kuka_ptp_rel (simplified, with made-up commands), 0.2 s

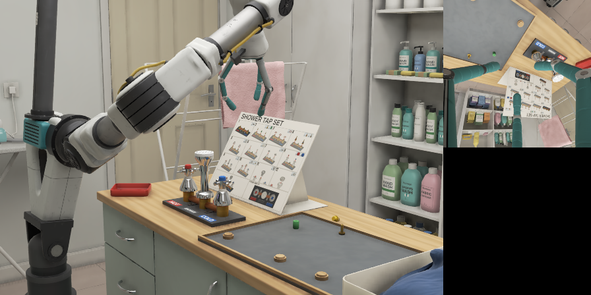R joints 34 112 4 90 -47 102 102, 379 -421 1255, 28 35 -89, -2 93 36, 67, tips 0 -40 199, 35 20 199, -35 20 199. Torso joints 273. Base. Camera -575 -1607 1430, 58 79 -18, 81 -59 -1

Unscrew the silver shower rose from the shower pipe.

PTP_REL {A1 7.32, A2 -3.47, A3 -3.89, A4 0.52, A5 1.11, A6 -0.09, A7 -0.14}
GRIP(67.8)
